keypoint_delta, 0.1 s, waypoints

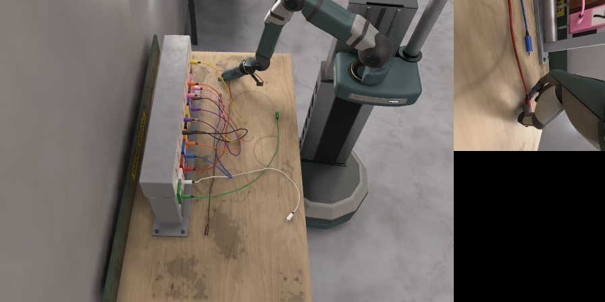R 7 1340 1268, -15 81 56, -97 0 -25, 8, tips 18 30 106, 18 63 108, 6 43 74. Base. Camera 1340, 0 84 54, 100 0 0

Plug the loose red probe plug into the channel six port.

R500503499494500498508500502t500504500i501493500m500500499 B500500500
